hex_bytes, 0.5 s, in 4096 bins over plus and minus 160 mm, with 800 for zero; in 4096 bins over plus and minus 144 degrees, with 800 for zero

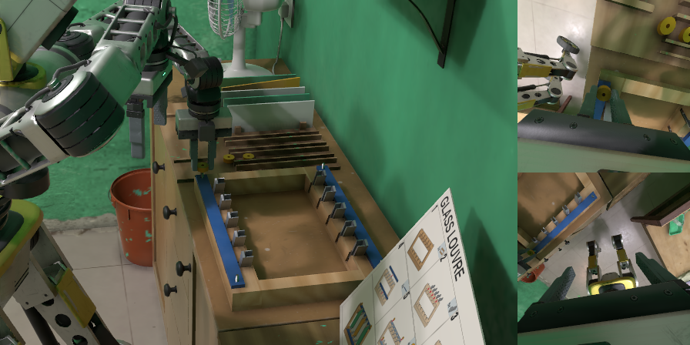R -147 615 1183, 0 100 0, -18 0 -98, 110. L -78 857 1519, -1 100 0, 97 1 23, 24. Base. Camera 941, 2 50 87, 100 -5 0

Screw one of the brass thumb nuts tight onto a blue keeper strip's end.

80080080080080080000080080288D800800800FFF800800800
